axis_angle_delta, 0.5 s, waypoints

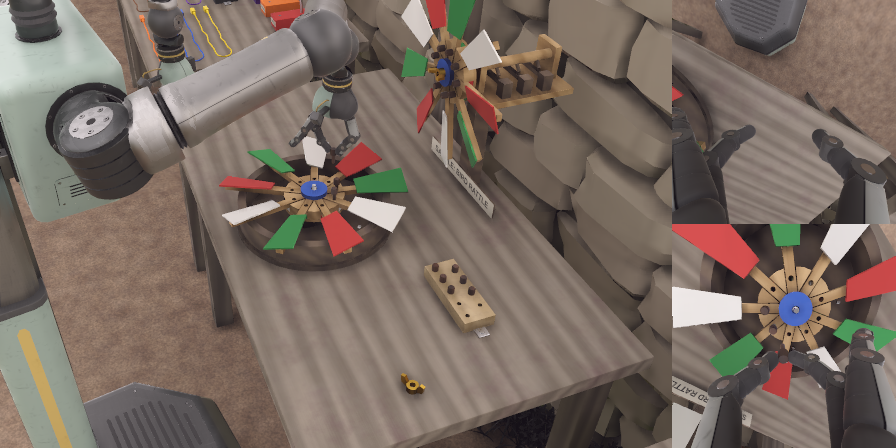R 575 -8 175, -3 3 -100, -58 81 5, 9, tips 0 -15 144, 23 84 143, 0 12 146, -23 81 144. L 361 323 142, 1 -6 -100, -24 97 -6, 65, tips 0 42 145, 23 -103 129, 0 -41 146, -23 -102 129. Base. Camera -103 -1148 1049, 40 66 -63, 86 -51 1

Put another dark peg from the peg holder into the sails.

right position: -0.2 1.6 -5.3; rotation: 0.97 -0.18 -0.16 0.2; gripper: 0.0; thumb: 0.0 0.8 -0.3; index: 0.0 0.5 -0.4; middle: 0.0 -1.2 -0.5; ring: 0.0 0.0 0.0
left position: 0.1 -0.1 0.0; rotation: 0.85 0.47 -0.24 0.1; gripper: 6.6; thumb: 0.0 0.0 0.0; index: 0.0 0.0 0.0; middle: 0.0 0.0 0.0; ring: 0.0 0.0 0.0
base: 0.0 0.0 0.0
